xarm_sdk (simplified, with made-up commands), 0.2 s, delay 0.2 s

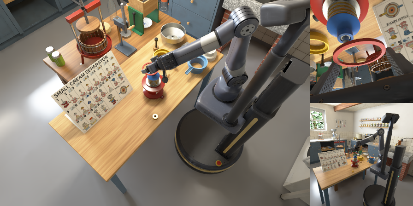R 444 265 259, 63 -11 -77, 18 98 1, 91. Base. Camera -66 838 1155, 33 -40 -86, -76 -65 1
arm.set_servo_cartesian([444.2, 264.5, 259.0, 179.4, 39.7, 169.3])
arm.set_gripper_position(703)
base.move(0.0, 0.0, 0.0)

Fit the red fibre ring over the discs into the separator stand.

arm.set_servo_cartesian([442.1, 243.0, 248.3, 179.7, 39.8, 169.3])
arm.set_gripper_position(624)
base.move(0.0, 0.1, 0.0)
